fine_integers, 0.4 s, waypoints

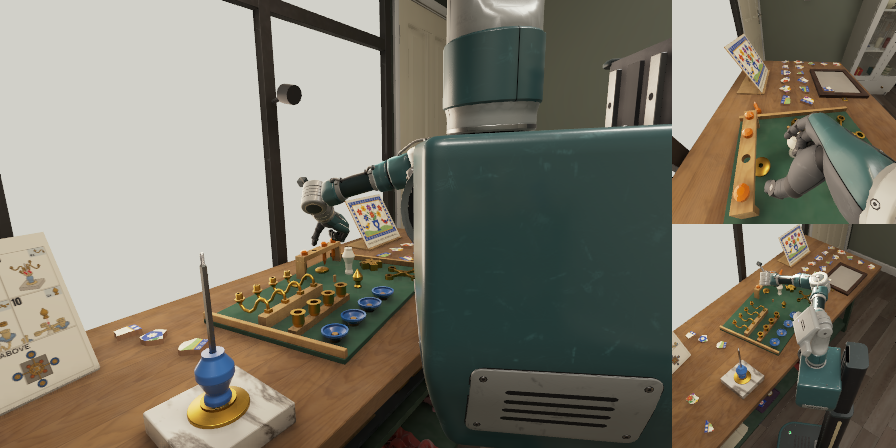R 356 -770 134, 39 -41 -82, -73 -68 0, 48, tips 15 3 125, 14 90 126, 6 43 74, -10 40 66, -21 40 59. Base. Camera 122 326 399, 18 -97 -19, -98 -17 -4
35630,-77011,13403,25636,-11088,7958,4849,1488,345,12460,1448,9041,12552,627,4348,7408,-964,4038,6598,-2149,3959,5912,0,0,0

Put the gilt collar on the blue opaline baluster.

38285,-73970,13286,25634,-11084,7986,3422,1551,1593,12410,1603,7705,12502,627,4347,7302,-965,4042,6500,-2122,3947,5852,4,5,0
